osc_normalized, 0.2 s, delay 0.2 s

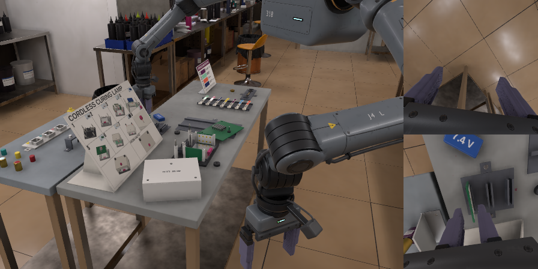R 362 -616 90, 1 0 -100, -71 70 0, 27. L 400 430 167, 0 0 -100, 100 0 0, 94. Base. Camera 739 842 693, -37 -82 -44, -91 42 0

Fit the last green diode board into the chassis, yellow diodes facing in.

[-0.008, -0.006, -0.094, 0.000, 0.000, 0.000, 0.43, 0.000, 0.000, 0.000, 0.000, 0.000, 0.000, -1.00, 0.000, 0.000, 0.000]
